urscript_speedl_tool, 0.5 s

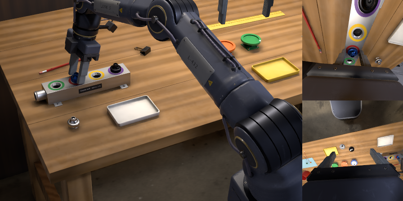R 240 586 1100, 0 100 0, -94 0 -33, 110. L -192 819 1162, -21 97 -15, 56 0 -83, 42. Camera 876, 1 61 79, 100 -2 0

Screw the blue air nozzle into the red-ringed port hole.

speedl(in_tool([0.000, 0.000, 0.000, 0.00, 0.00, 0.00]), a=5) # right
rq_move(0) # right
speedl(in_tool([-0.001, 0.001, 0.001, 0.13, 0.00, 0.47]), a=5) # left
rq_move(198) # left
